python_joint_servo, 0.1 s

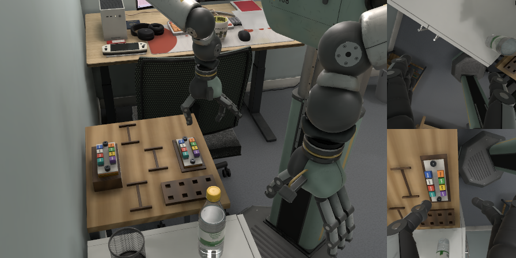R joints 87 36 -118 139 -72 -24 37, 291 -164 958, 1 -1 -100, -89 46 -1, 70, tips 0 -45 145, 23 103 129, 0 43 147, -23 102 129. L joints -51 133 38 114 -61 15 -120, 484 310 1095, 0 0 -100, 0 -100 0, 126, tips 0 76 145, 23 -74 147, 0 -74 147, -23 -74 147. Torso joints 873. Camera 935 525 1629, -53 -60 -60, -76 65 1
right.servo_j([1.523, 0.636, -2.059, 2.423, -1.250, -0.416, 0.637])
right.gripper.move(0.070)
right.move_thumb(0.000, -0.045, 0.145)
right.move_index(0.023, 0.103, 0.129)
right.move_middle(0.000, 0.043, 0.147)
right.move_ring(-0.023, 0.102, 0.129)
left.servo_j([-0.885, 2.327, 0.670, 1.993, -1.061, 0.267, -2.103])
left.gripper.move(0.126)
left.move_thumb(0.000, 0.076, 0.145)
left.move_index(0.023, -0.074, 0.147)
left.move_middle(0.000, -0.074, 0.147)
left.move_ring(-0.023, -0.074, 0.147)
torso.move(0.873)

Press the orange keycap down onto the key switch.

right.servo_j([1.539, 0.631, -2.068, 2.429, -1.243, -0.404, 0.644])
right.move_ring(-0.023, 0.103, 0.129)
left.servo_j([-0.882, 2.326, 0.671, 1.994, -1.063, 0.270, -2.103])
torso.move(0.871)
